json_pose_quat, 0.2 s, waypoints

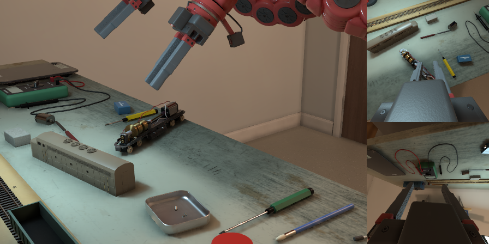R 514 -565 998, 73 -23 -64, 30 96 0, 70. L 565 -254 942, 62 -18 -76, -28 -96 0, 26. Camera 991 447 1140, -54 -78 -32, -82 58 -3
{"right": {"position": [0.514, -0.565, 0.998], "rotation": [0.418, 0.135, 0.896, -0.066], "gripper": 0.070}, "left": {"position": [0.565, -0.254, 0.942], "rotation": [0.049, 0.929, -0.130, 0.343], "gripper": 0.026}}

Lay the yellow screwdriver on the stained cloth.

{"right": {"position": [0.513, -0.565, 0.998], "rotation": [0.418, 0.135, 0.896, -0.065]}, "left": {"position": [0.550, -0.301, 0.930], "rotation": [0.021, 0.932, -0.061, 0.356]}}
